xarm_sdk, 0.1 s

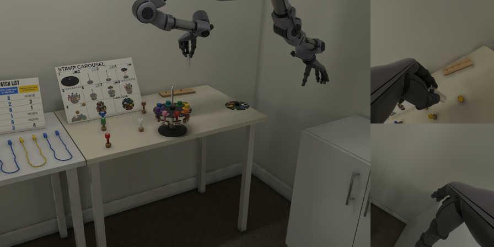R 604 18 991, 0 0 -100, 100 0 0, 96, tips 15 -12 123, 26 105 124, 5 106 125, -16 106 122, -40 102 103. L 83 403 1112, 0 0 -100, 18 -98 0, 12, tips 15 -32 124, 21 -59 125, 5 -60 125, -12 -42 57, -28 -39 52. Base. Camera -920 -1339 1608, 45 80 -41, 87 -49 1
right.set_servo_cartesian([604.4, 17.6, 991.2, -180.0, 0.0, 90.0])
right.set_gripper_position(850)
right.move_thumb(15.0, -12.1, 123.1)
right.move_index(25.9, 105.4, 124.4)
right.move_middle(5.0, 106.3, 125.3)
right.move_ring(-16.1, 106.2, 121.7)
right.move_little(-39.7, 102.0, 103.2)
left.set_servo_cartesian([83.2, 402.6, 1112.2, 180.0, -0.1, 10.2])
left.set_gripper_position(109)
left.move_thumb(15.4, -31.9, 124.5)
left.move_index(21.5, -58.5, 125.2)
left.move_middle(5.0, -59.9, 125.4)
left.move_ring(-11.7, -42.3, 56.7)
left.move_little(-27.6, -39.4, 51.8)
base.move(0.0, 0.0, 0.0)

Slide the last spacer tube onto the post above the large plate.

right.set_servo_cartesian([604.0, 16.6, 990.9, -180.0, 0.0, 90.0])
left.set_servo_cartesian([82.7, 401.7, 1112.0, 180.0, -0.1, 10.2])
left.set_gripper_position(0)
left.move_thumb(15.9, -38.3, 123.0)
left.move_index(21.5, -56.9, 123.7)
left.move_middle(5.0, -56.0, 123.6)
left.move_ring(-11.5, -41.6, 57.4)
left.move_little(-27.4, -39.5, 51.8)
base.move(-39.1, -35.3, 0.0)
